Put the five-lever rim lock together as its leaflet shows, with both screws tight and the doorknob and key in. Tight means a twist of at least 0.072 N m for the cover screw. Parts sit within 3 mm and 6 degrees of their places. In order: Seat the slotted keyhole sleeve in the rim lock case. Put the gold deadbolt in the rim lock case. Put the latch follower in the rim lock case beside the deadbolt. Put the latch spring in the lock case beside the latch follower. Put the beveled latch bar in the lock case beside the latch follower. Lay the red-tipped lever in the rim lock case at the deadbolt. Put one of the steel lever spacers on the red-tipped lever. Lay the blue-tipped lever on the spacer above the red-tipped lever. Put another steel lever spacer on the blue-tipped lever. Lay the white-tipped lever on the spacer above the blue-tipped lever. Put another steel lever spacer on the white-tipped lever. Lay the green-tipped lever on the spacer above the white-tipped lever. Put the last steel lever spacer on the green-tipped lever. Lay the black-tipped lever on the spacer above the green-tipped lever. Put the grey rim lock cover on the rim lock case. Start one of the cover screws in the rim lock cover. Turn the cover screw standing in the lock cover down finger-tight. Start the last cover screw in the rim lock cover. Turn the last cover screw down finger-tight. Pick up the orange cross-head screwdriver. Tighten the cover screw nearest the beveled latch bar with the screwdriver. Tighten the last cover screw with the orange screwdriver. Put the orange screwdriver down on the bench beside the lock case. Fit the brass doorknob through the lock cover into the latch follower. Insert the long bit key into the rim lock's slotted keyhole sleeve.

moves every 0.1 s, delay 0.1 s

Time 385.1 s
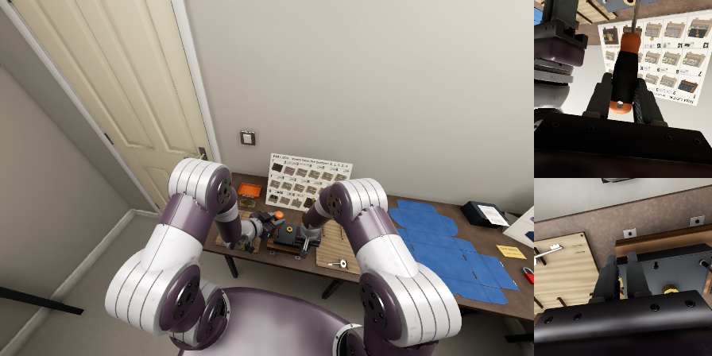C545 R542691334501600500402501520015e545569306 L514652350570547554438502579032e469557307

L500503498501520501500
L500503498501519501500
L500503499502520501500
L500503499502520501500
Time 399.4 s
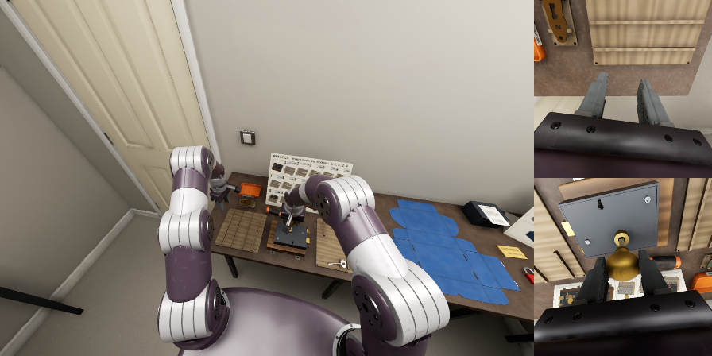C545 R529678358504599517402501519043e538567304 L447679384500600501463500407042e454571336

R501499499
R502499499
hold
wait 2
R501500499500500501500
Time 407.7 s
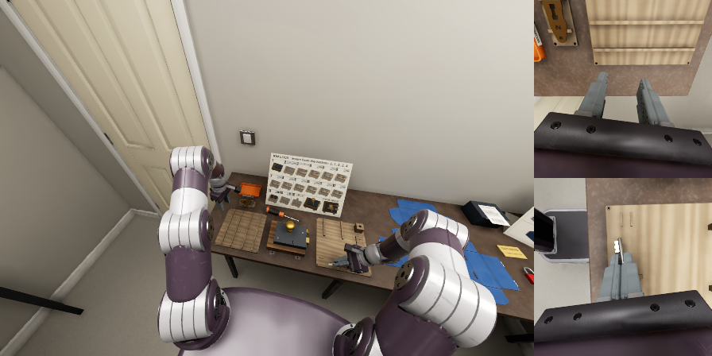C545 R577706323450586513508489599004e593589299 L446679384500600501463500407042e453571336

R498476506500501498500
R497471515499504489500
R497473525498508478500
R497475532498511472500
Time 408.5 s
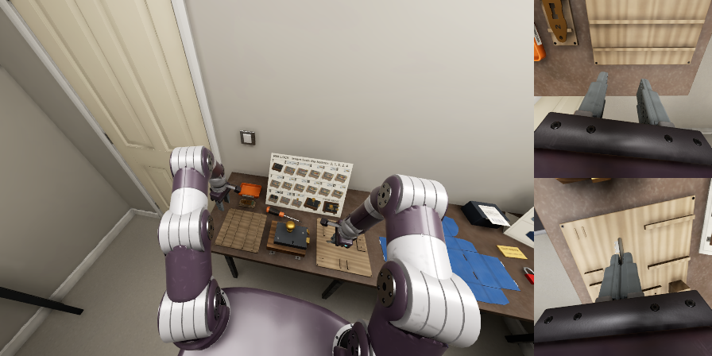C545 R574685344504597523519477595004e566564304 L447679384500600501463500407042e453571336

R490489508512499495500
R491491503512497498500e488508469 Le500501501
R491492501511497498500e491507474 Le500501502
R490492503510497498500e492506478 Le500500502
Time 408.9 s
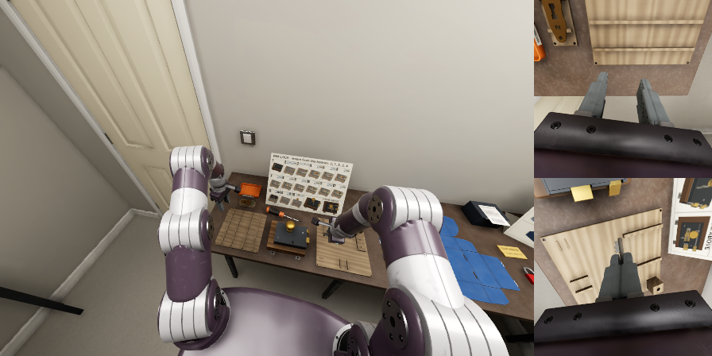C545 R570681348509591540515459590004e560565294 L447679384500600501463501407042e453571337

R487490507515496498500e491506477 Le501500502
R479484510523494498500e489505481
R472480510529492498500e488505489
R469478509531491498500e488509500
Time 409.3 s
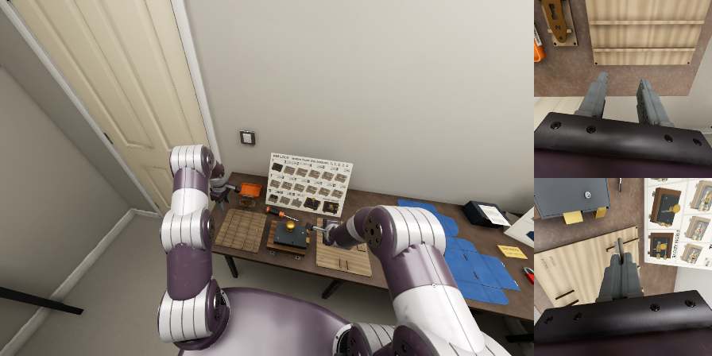C545 R561675352508574566506433574004e555567286 L447679384500600500463500407042e453571337

R472483506520496495500e482507504
R479494501501505490500e472497507 Le500500500
R483502497486512486500
R482505493480514485500
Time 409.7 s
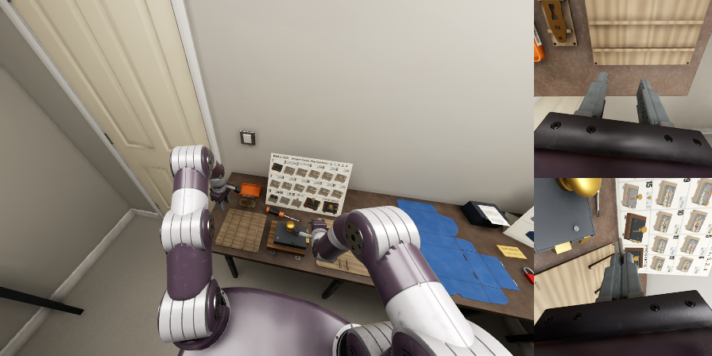C545 R552672353520567572498427568004e545567289 L447679385500600501463501407042e453571337

R481506492478515485500
R481506492478515485500
R481505491478515486500
R481505490477514486500
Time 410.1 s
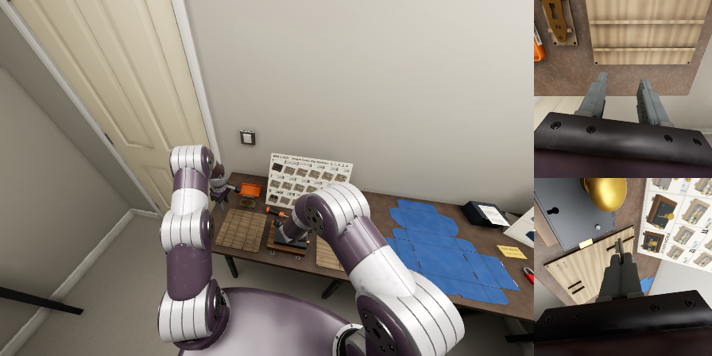C545 R544674350549577541502452588004e528566299 L447679384500600501463501407042e454571337

R482504490477514487500
R481504490476515488500
R482504490476515488500
R483505490476514488500
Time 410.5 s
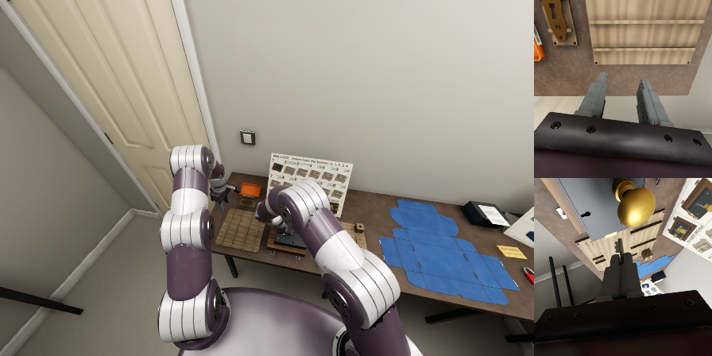C545 R536675347569572502515482597004e518578308 L447679384500600501463501407042e454571337

R486509492481512491500
R489515494488508495500
R495519496494504498500
R499519498
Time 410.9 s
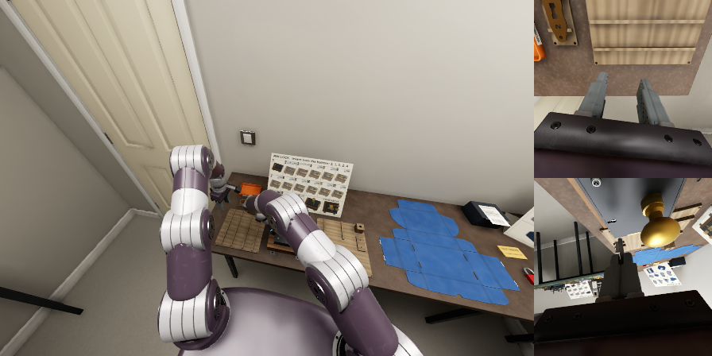C545 R531681344574563479527500596004e513595313 L447679384500600501463500407042e454571336

R501514499
R501506499
hold
hold
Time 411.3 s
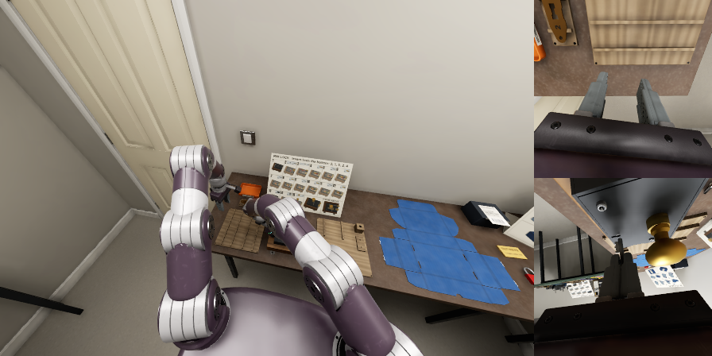C545 R531685344574564479527500596004e513598314 L447679384500600501463500407042e454571336

hold
hold
hold
R502499498
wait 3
R502501498499500500500
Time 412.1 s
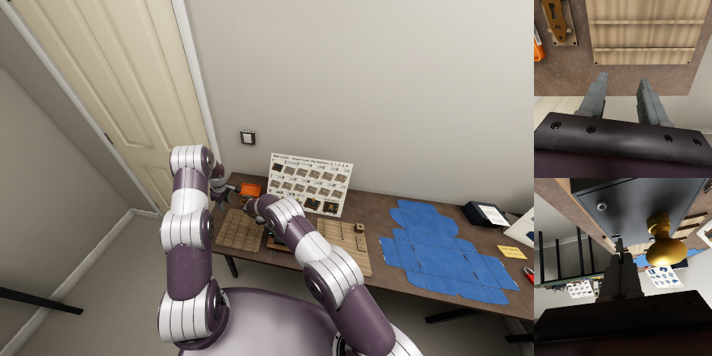C545 R531684344574564479527500596004e513598314 L447679384500600501463500407042e454571336

R502503497
R502504497
R501504498
hold
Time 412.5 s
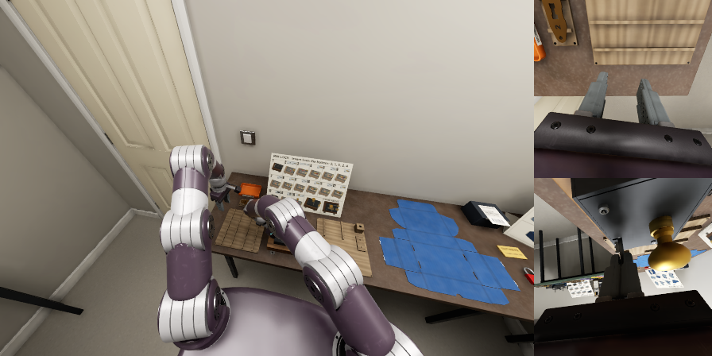C545 R531686344574563478527501596004e513599315 L447679384500600501463500407042e454571336

R501500499
R501500499500500500500
hold
hold
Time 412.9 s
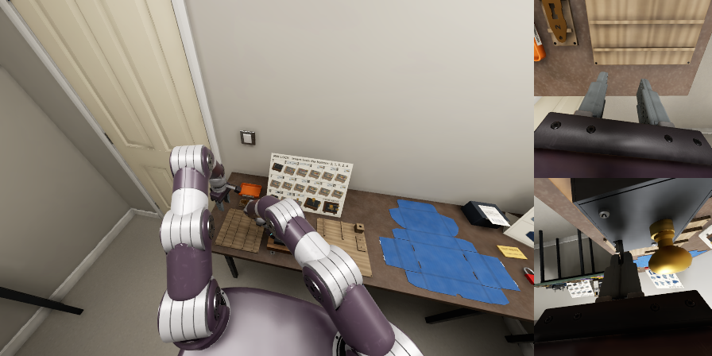C545 R531687344574563478527501596004e513600315 L447679384500600501463500407042e454571336

R500501499
R500503499
R501503498
hold
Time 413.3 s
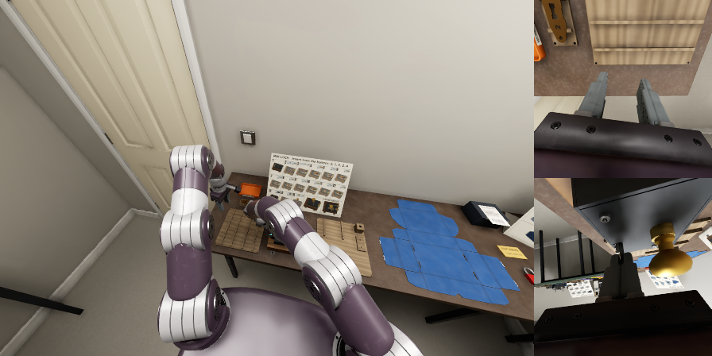C545 R531688344574563478527501596004e513601315 L447679384500600501463500407042e454571336

R501499499
hold
R501500499
R501503498
R501507498
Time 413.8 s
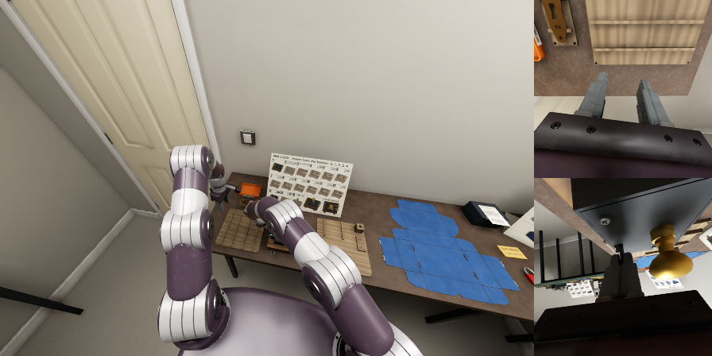C545 R531689344574563478527501596004e513601315 L447679384500600501463500407042e454571336

R501509499
R501508499
R501504499
hold
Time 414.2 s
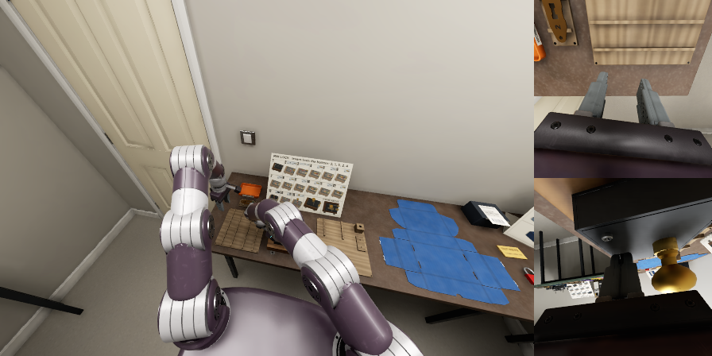C545 R532692344574563478527501596004e513605315 L447679384500600501463500407042e454571336

hold
R501500498500500500514
R501500498500500500509
hold
hold
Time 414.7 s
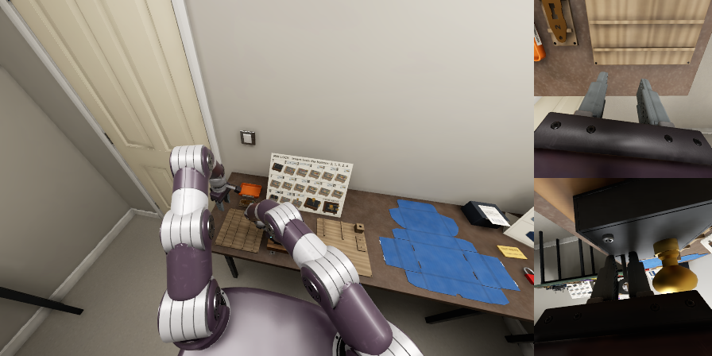C545 R532692344574563478527501596013e513605315 L447679384500600501463500407042e454571337

hold
hold
R495494501
R489489502
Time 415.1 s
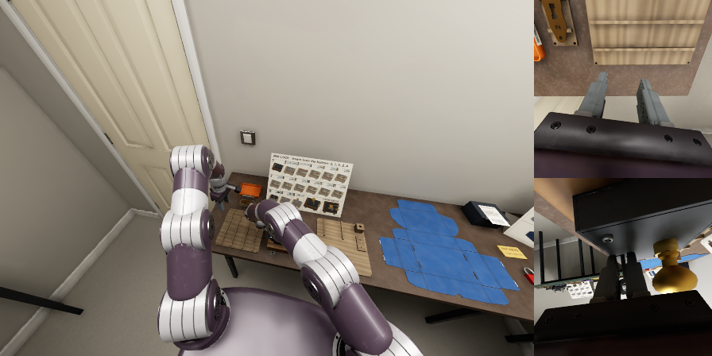C545 R531692344574563478527501596013e512604315 L447679384500600501463500407042e454571336

R488482502
R491475501
R495459500
R501446498
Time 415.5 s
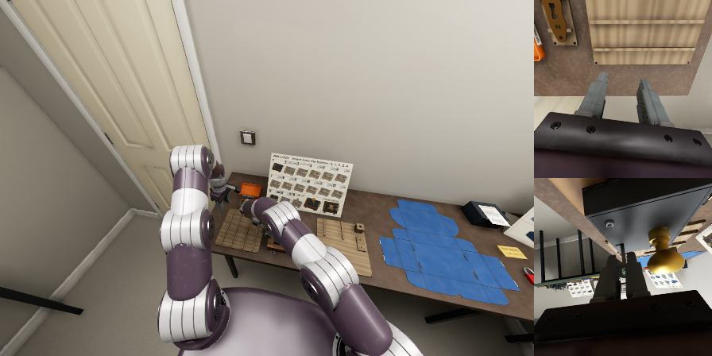C545 R527683345574563478527501596013e511597313 L447679384500600501463500407042e454571336

R515444495500497500500
R530451492500493501500
R546469488500488501500
R558487485500485500500
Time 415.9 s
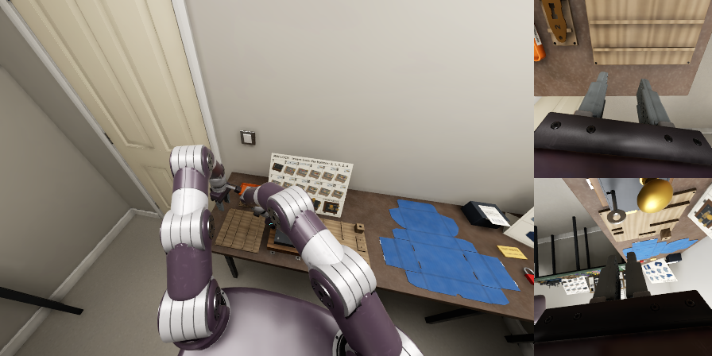C545 R535662344575565485519501598013e519574307 L447679384500600500463500407042e454571336

R563496484500484500500
R563498484500483500540
R562498484500483499540
R561498484500483499540
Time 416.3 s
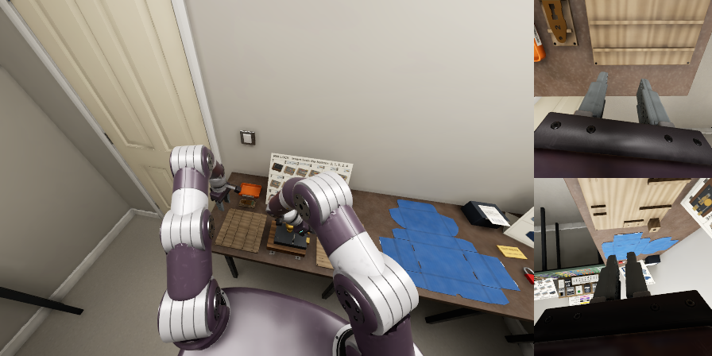C545 R561660338576565503495501600034e532561302 L447679384500600500463500407042e453571337

R560499484500483498510
R557499484500485498500
R543499486500488498500
R527499491501492499500
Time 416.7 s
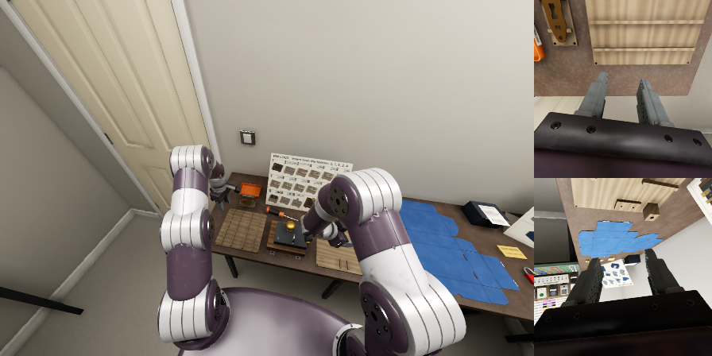C545 R585660332574564521472501596060e546556297 L447679384500600501463500407042e453571337

R513499495
R504500497500499499500
hold
hold
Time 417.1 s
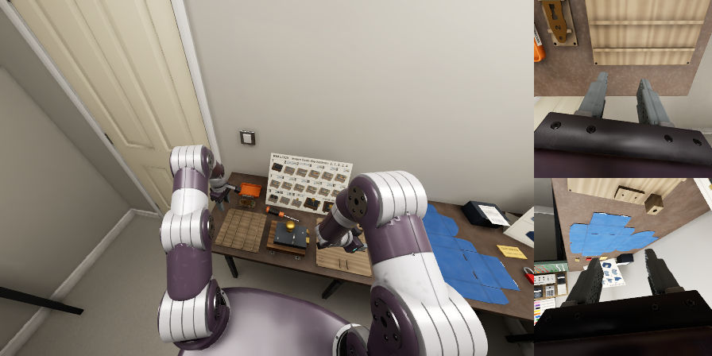C545 R590660331573563525467501594060e549556296 L447679384500600501463500407042e453571337

hold
hold
hold
hold
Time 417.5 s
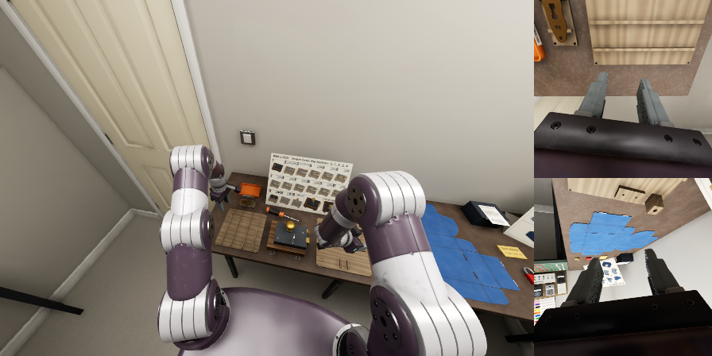C545 R590660331573563525467501594060e548556296 L447679384500600501463500407042e453571337

hold
hold
hold
hold
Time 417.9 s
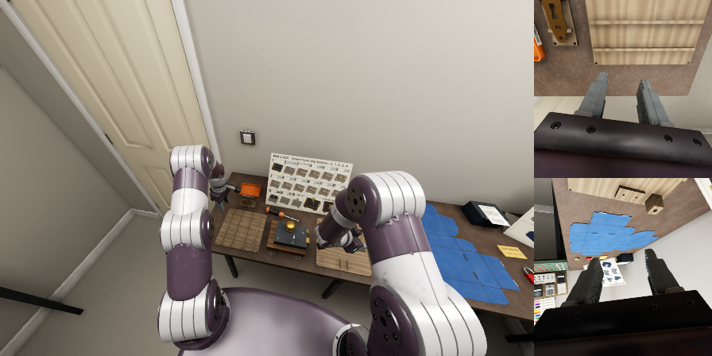C545 R590660331573563525467501594060e549556296 L447679384500600501463500407042e453571337

done
